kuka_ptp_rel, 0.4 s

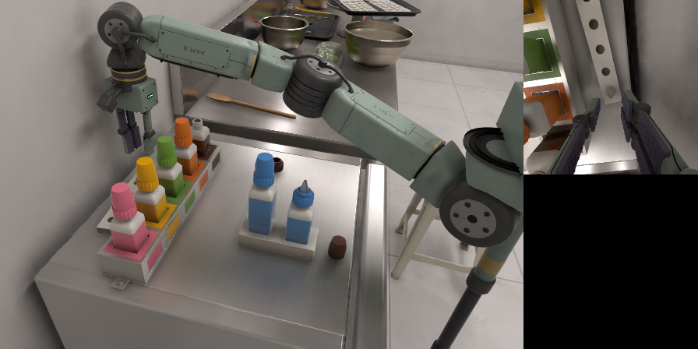R joints 28 106 -85 46 -82 105 -63, 885 -49 87, 0 0 -100, 99 -13 0, 30. Torso joints 569. Base. Camera 466 581 538, 19 -79 -58, -96 -26 5

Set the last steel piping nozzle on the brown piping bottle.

PTP_REL {A1 0.12, A2 -0.84, A3 -0.31, A4 0.39, A5 -0.14, A6 -0.46, A7 -0.91}
